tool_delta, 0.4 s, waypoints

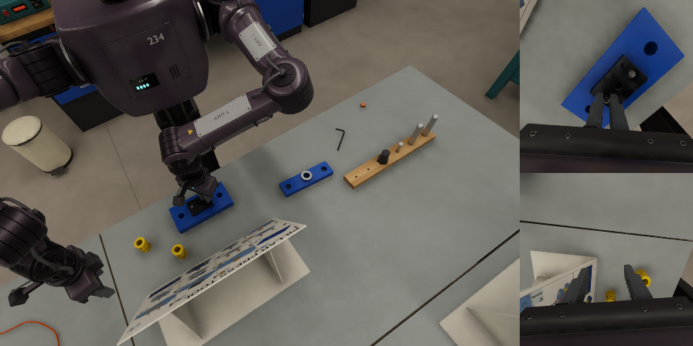R -433 688 142, 0 100 0, -68 0 74, 52. L -241 802 417, 0 100 1, -92 0 39, 9. Base. Camera 856, -7 85 53, 100 9 0

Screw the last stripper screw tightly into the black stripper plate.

R500500500500500500500 L500500501499500601491 B500500500
